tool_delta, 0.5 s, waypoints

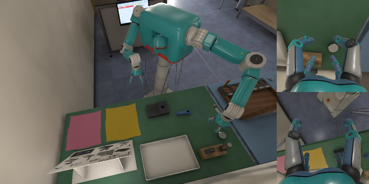R -69 831 737, 0 100 0, 64 0 -76, 126, tips 0 -73 123, 72 0 123, 0 72 123, -72 0 123. L 461 868 324, -1 100 0, 46 1 89, 70, tips 0 45 124, 38 0 123, 0 -39 123, -38 0 123. Base. Camera 980, -6 81 58, 100 7 0

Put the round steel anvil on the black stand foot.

R500500500 L423492537500500542504t500499499i506500501m500495501r494500501 B500500500
